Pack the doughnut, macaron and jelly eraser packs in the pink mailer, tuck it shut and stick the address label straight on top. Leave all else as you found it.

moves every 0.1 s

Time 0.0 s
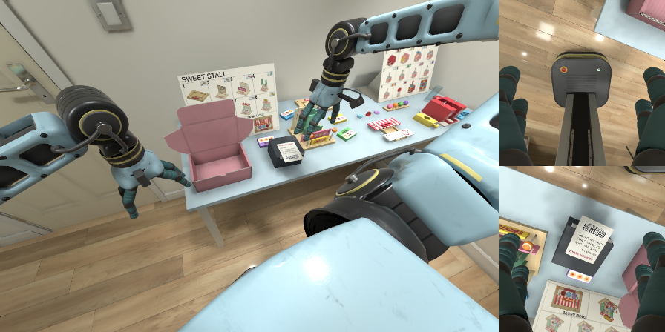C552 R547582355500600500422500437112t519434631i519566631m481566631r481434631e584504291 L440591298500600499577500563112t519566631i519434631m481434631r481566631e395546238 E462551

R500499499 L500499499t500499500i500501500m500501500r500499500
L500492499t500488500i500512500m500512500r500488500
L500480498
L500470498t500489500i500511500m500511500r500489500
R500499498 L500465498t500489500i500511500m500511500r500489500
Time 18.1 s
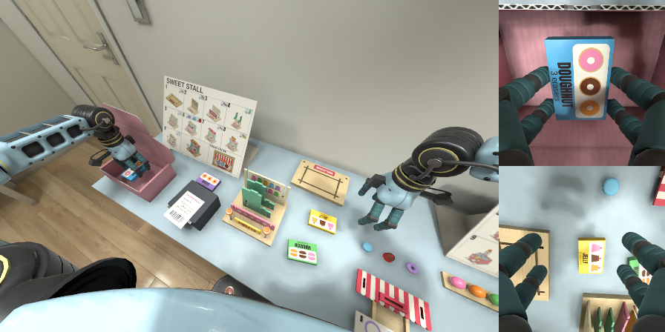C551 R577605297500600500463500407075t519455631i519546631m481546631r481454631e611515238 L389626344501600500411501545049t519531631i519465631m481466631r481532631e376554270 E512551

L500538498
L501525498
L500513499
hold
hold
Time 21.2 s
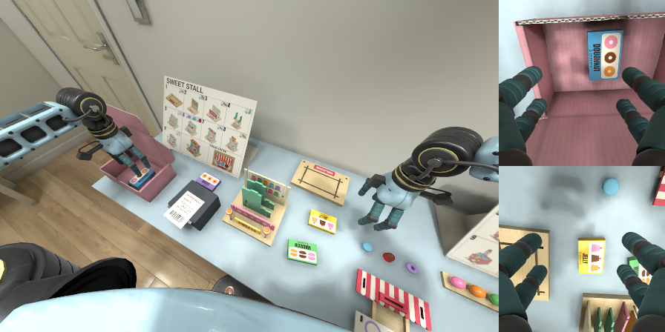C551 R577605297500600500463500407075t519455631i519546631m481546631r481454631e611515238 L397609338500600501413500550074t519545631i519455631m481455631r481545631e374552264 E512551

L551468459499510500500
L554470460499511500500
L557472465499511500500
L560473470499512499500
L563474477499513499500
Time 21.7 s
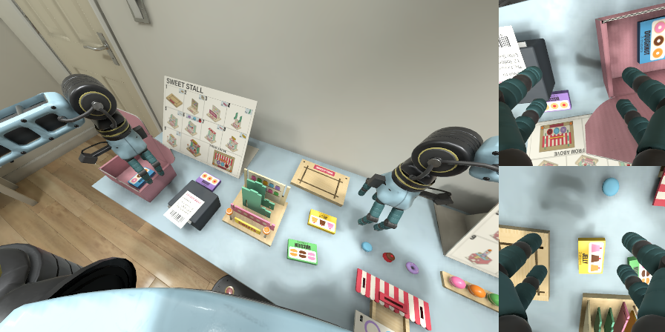C551 R577606297500600500463500407075t519455631i519546631m481546631r481454631e611515238 L422595322499600501423499564074t519545631i519455631m481455631r481545631e373550262 E512551

L566476482499513499500
Re500500500 L568479486499513499500e521496549
L570483488499513499500
L570489488499514499500
L571496487499514499500
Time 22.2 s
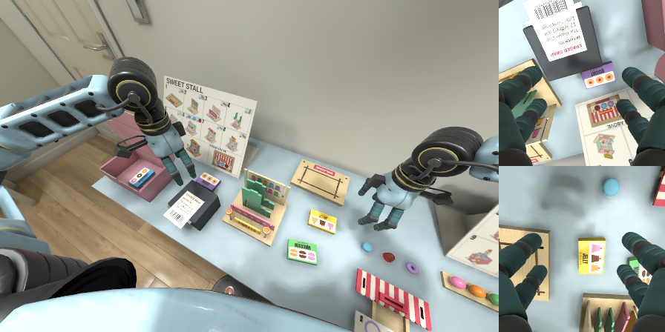C551 R577605297500600500463500407075t519455631i519546631m481546631r481454631e611515238 L451588317499600501437499578074t519545631i519455631m481455631r481545631e382549282 E512551

L571503485499514499500
L571507484500515499500
L570508480500515499500e553498544
L569507476500515499500e557495539
L568504471499515499500e560494534
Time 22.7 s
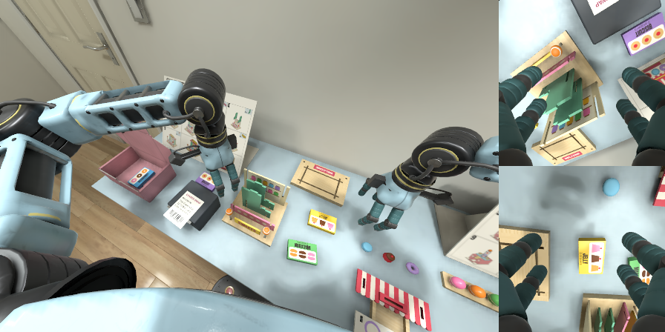C551 R577605297500600500463500407075t519455631i519546631m481546631r481454631e611515238 L480590310499600501455499589074t519545631i519455631m481455631r481545631e403548302 E512551

L566502468499515499500e563496529
L565500466499515499500
L565499465500516499500
L565499464500516499500
L564500464500516499500
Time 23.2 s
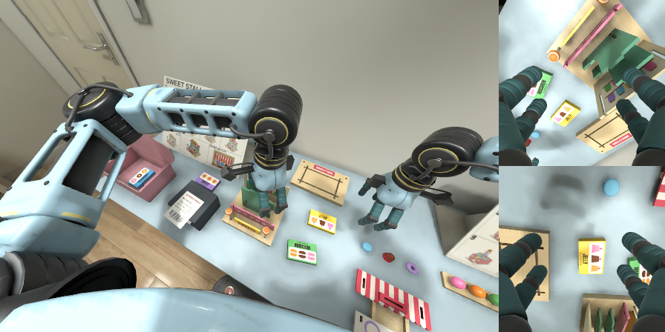C551 R577606297500600500463500407075t519455631i519546631m481546631r481454631e611515238 L508590297499600501476499597074t519545631i519455631m481455631r481545631e431546312 E512551

L563504464500516498500
L560511464499516498500
L554525465499517498500
L546539467500518499500
L536551471500518499500
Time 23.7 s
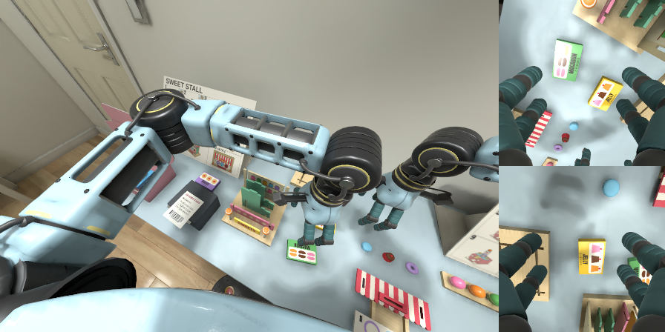C551 R577606297500600500463500407075t519455631i519546631m481546631r481454631e611515238 L531599284499600500501500600074t519545631i519455631m481455631r481545631e458547311 E512551

L527558475500517499500
L520554480500514498500
L514544484500511498500
L508528490
L503514494500504499500
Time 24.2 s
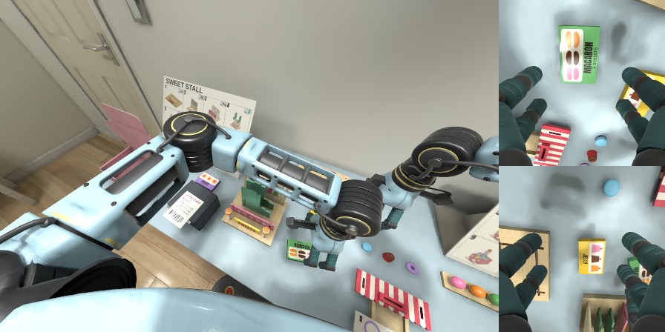C551 R577606297500600500463500407075t519455631i519546631m481546631r481454631e610515238 L538618277500600500517500598074t519545631i519455631m481455631r481545631e468556307 E512551

hold
hold
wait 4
L498500500
hold
hold
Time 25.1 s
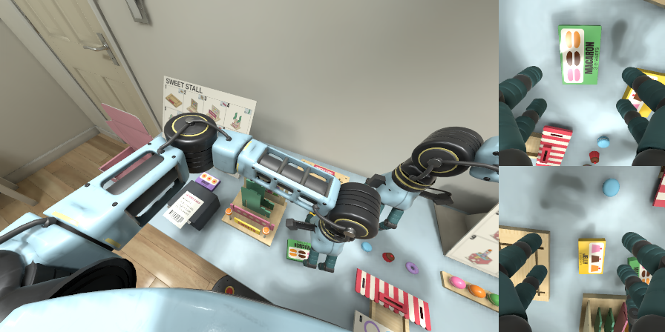C551 R577606297500600500463500407075t519455631i519546631m481546631r481454631e611515238 L538619277500600500519500598074t519545631i519455631m481455631r481545631e468557307 E512551

hold
hold
L499508498
L499516498
L499526497
L498531498
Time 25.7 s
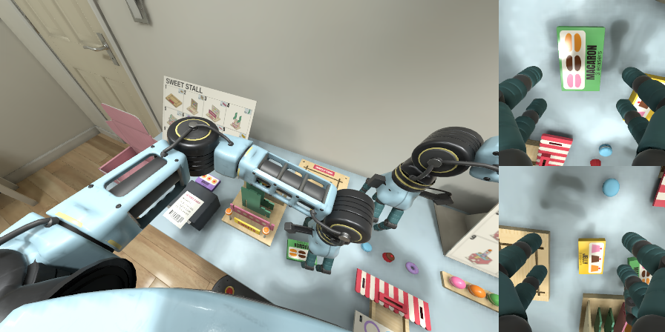C551 R577606297500600500463500407075t519455631i519546631m481546631r481454631e611515238 L538625276500600500519500598074t519545631i519455631m481455631r481545631e469559306 E512551

L498530498
L498526499
L499522499
L499519499
L499513499
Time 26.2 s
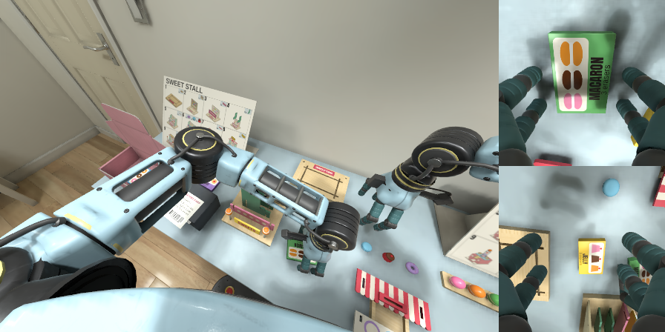C551 R577606297500600500463500407075t519455631i519546631m481546631r481454631e611515238 L538636276500600500519500598074t519545631i519455631m481455631r481545631e469564305 E512551

L499506499
hold
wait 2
Lt500494500i500505500m500505500r500495500
hold
Lt500494500i500505500m500505500
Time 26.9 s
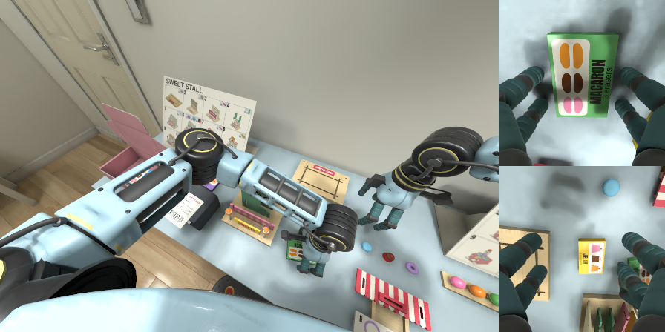C551 R577606297500600500463500407075t519455631i519546631m481546631r481454631e611515238 L538637276500600500519500598067t519541631i519458631m481457631r481543631e469565305 E512551

Lt500495500i500505500m500505500r500495500
Lt500495500i500505500m500505500r500495500
Lt500495500i500505500m500505500r500495500
Lt500495500i500505500m500505500r500495500
Lt500495500i500505500m500505500r500495500
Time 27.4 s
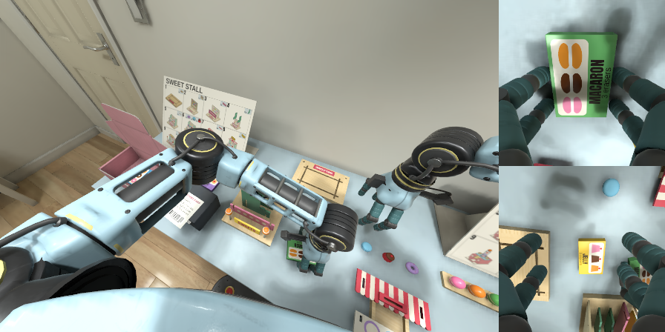C551 R577606297500600500463500407075t519455631i519546631m481546631r481454631e611515238 L538637276500600500519500598054t519534631i519464631m481464631r481536631e469565305 E512551

Lt500499500i500505500m500505500r500495500
Lt500501500i500499500m500501500r500495500
Lt500498500i500503500m500502500r500498500
Lt500494499i500508499m500507499r500493499
Lt500491499i500514498m500514498r500487498
Lt500491498i500515497m500515497r500485497
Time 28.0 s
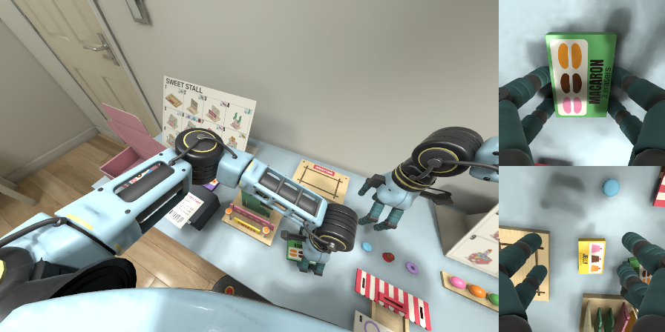C551 R577606297500600500463500407075t519455631i519546631m481546631r481454631e611515238 L538637276500600500519500598050t519532631i519466631m481467631r481533631e469565305 E512551

hold
hold
L499490499
L499479500500498500500i500513498
L497464502500494500500
R497500500 L495452504500488500500
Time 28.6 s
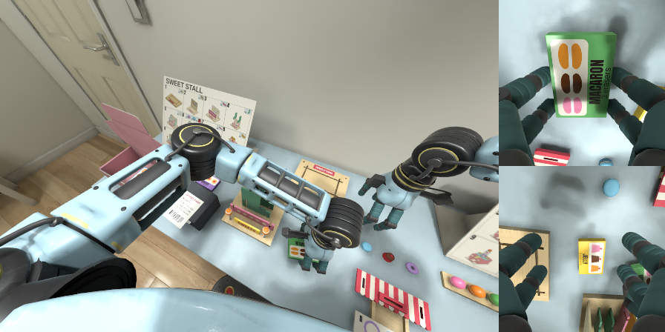C551 R577606297500600500463500407075t519455631i519546631m481546631r481454631e611515238 L538629276500600500515500599049t519532630i519466631m481467631r481532631e469562306 E512551

R488506501 L492444508500478500500
R477513504 L489441512500470500500
R463523507500500499500e489506538 L486440515500464500500
R453529509e489517547 L483441518500461500500
R452529508e492525545 L480447523499459500500
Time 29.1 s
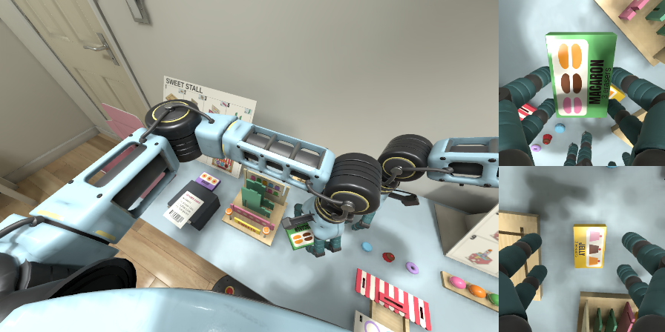C551 R565614299501600500463500407075t519455631i519546631m481546631r481454631e607516249 L533604282501600501469500595049t519532630i519466631m481467631r481532631e462551309 E512551

R460524506e492522537 L475455529499458501500
R474515503 L469467536500458501500
R486507501 L464478542500458501500
L461488546500459500500
L459495548500460500500
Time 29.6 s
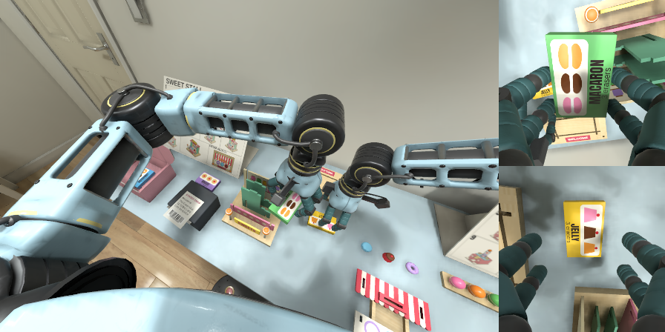C551 R556619301501600500463500407075t519455631i519546631m481546631r481454631e604521259 L519593299501600500420501560049t519532630i519466631m481467631r481532631e446546313 E512551

L459498549500461500500
L459500548500463501500
L465500540500469501500e466494497
L472500531500476501500e474458490
L482499520501484500500e484449488
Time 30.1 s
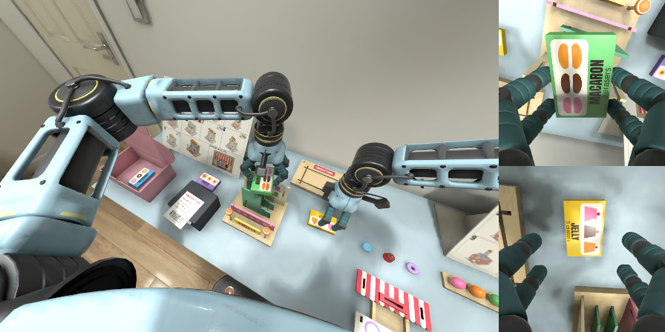C552 R557619300500600500463500407075t519455631i519546631m481546631r481454631e605521258 L505593316500600500402500517049t519532630i519466631m481467631r481532631e430542311 E512551

L491498511501491500500e493463491
Le498485496
hold
hold
hold
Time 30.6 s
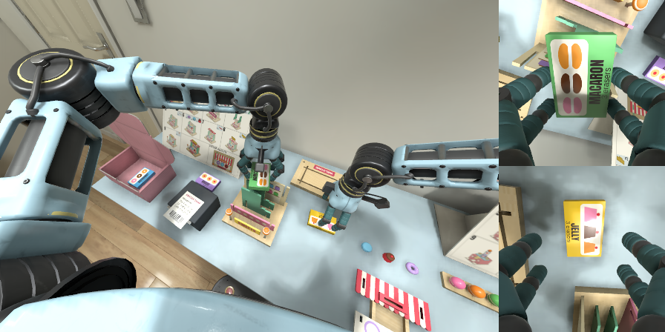C551 R556619300500600500463500407075t519455631i519546631m481546631r481454631e604521259 L503593318500600500401500512049t519532630i519466631m481467631r481532631e427533309 E512551

R500507498
R500516498
R500526497
R500532497
R500530497
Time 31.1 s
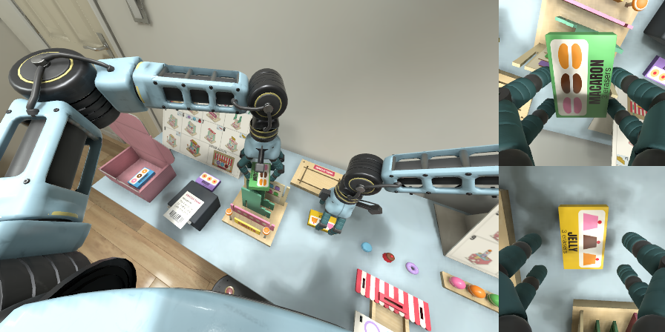C551 R557628300500600500463500407075t519455631i519546631m481546631r481454631e603524262 L503593318500600500401500512049t519532630i519466631m481467631r481532631e427533309 E512551

R500526497e501519510
R499521498e506522506
R499518498e505521505
R500513499e502513504
hold
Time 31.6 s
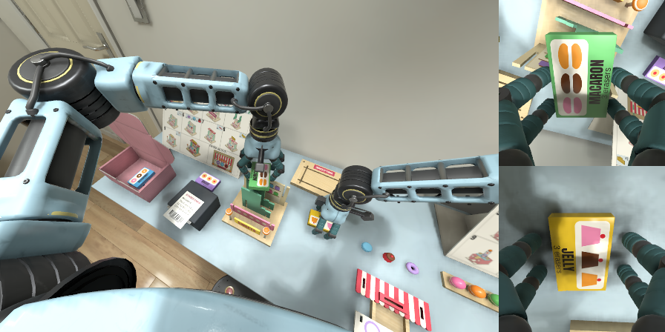C551 R557636299500600500463500407075t519455631i519546631m481546631r481454631e604531266 L503593318500600500401500512049t519532630i519466631m481467631r481532631e427533309 E512551

hold
hold
hold
Rt500505500i500496500m500496500r500504500
hold
Rt500505500i500496500m500495500r500504500
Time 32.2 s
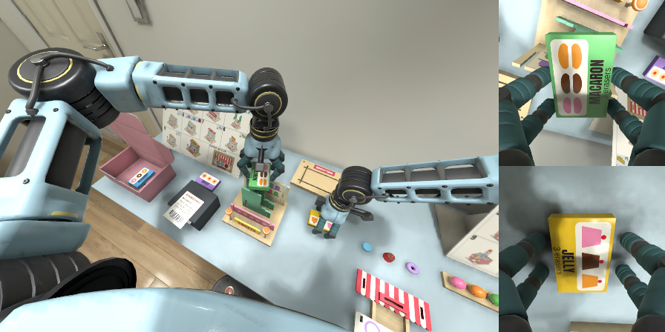C551 R557636300500600500463500407068t519459631i519543631m481543631r481457631e604531266 L503592318500600500401500512049t519532630i519466631m481467631r481532631e427533309 E512551

Rt500505500i500495500m500495500r500505500
Rt500505500m500495500
Rt500505500i500495500m500495500r500505500
Rt500505500i500495500m500495500r500505500
Rt500505500i500495500m500495500r500505500
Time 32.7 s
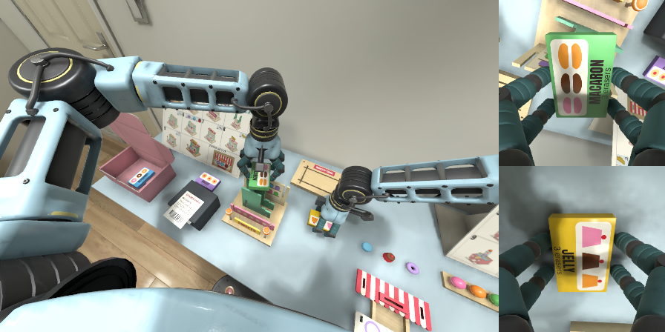C551 R557636300500600500463500407055t519466631i519537631m481537631r481463631e604531266 L503592318500600500401500512049t519532630i519466631m481467631r481532631e427533309 E512551

Rt500505500i500495500m500495500r500505500
Rt500505500i500495500m500495500r500505500
Rt500499500i500500499m500495500r500505500
Rt500499500m500500499r500505500
Rt500502500i500498500m500498500r500502500
Rt500506499i500492500m500492499r500507499
Rt500510498i500486498m500486498r500513497
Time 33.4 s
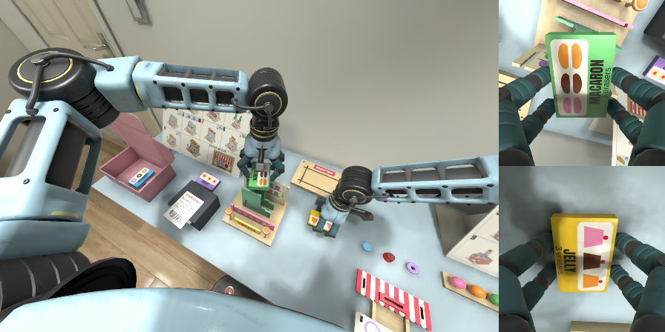C551 R557636300500600500463500407052t519468631i519536631m481535631r481467631e604531266 L503592318500600500401500512049t519532630i519466631m481467631r481532631e427533309 E512551

Rt500510498i500485498m500485498r500515497
hold
hold
R499490499
R499478499
R499462499
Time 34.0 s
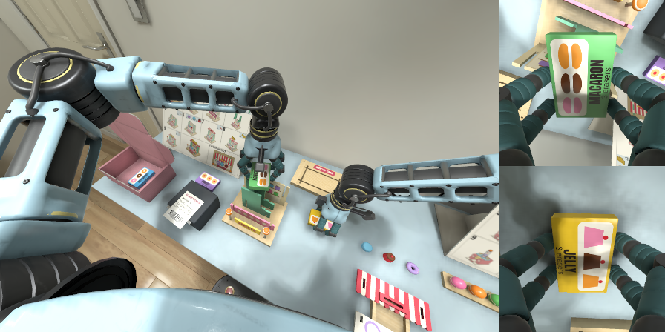C551 R557634300500600500462500407050t519469631i519535631m481534631r481468631e604530264 L503592318500600500401500512049t519532630i519466631m481467631r481532631e427533309 E512551

R499450499 L499499499
R500442499
R499437499
R499435499e507483474
R499435499
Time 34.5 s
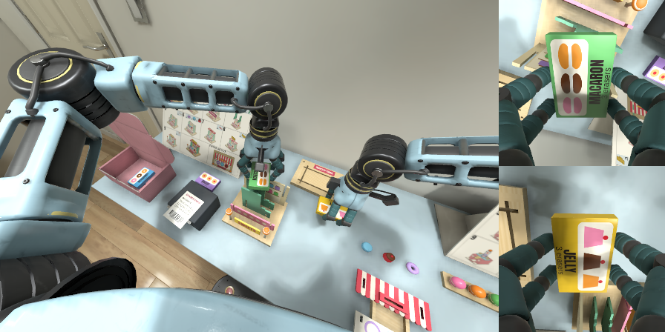C551 R557610300500600501462501407050t519469631i519535631m481534631r481468631e607520253 L503592318500600500401500512049t519532630i519466631m481467631r481532631e427533309 E512551

R500443499
R500454499
R499472499
R499486499
hold
